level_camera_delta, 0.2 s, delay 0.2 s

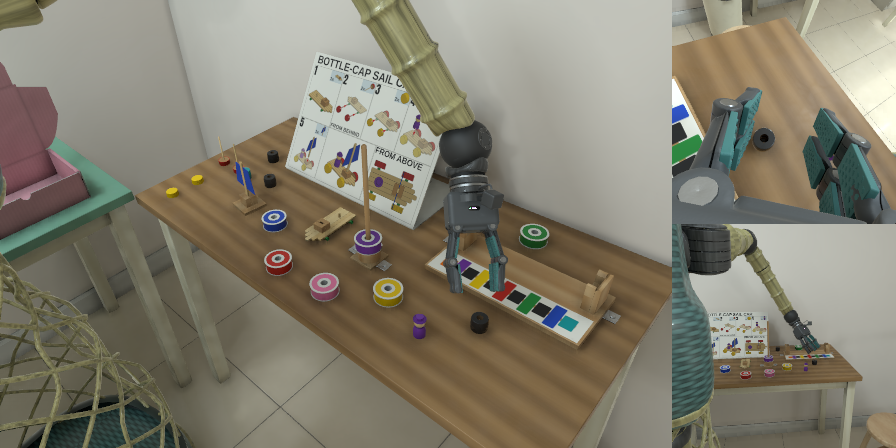R 183 618 632, -1 71 -71, -100 -1 0, 53. Camera 721, -5 61 79, 100 7 0

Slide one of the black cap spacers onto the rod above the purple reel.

R515523485499504499500
